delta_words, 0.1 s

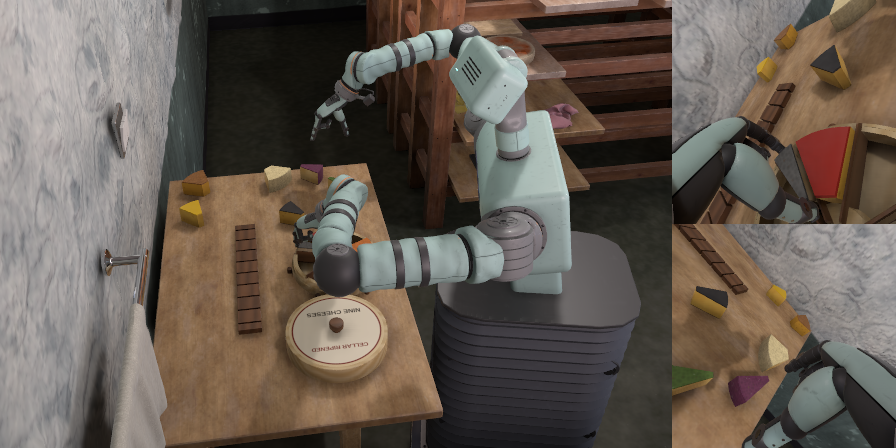R -36 937 1560, 2 100 0, -98 2 -19, 55, tips 13 -7 104, 13 85 105, 5 36 62. L -78 1023 1202, 1 100 0, 95 -1 -32, 41, tips 12 -2 104, 13 -74 105, 6 -38 53. Base. Camera 1098, -1 62 78, 100 2 0

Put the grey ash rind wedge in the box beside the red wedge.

R left 39 down 33 near 8 cw 21 tipleft 1 open 1t500500501i500500500m500500500 L up 5 near 2 tipaway 0 open 3t500503500i500498500m500500500 B500500500
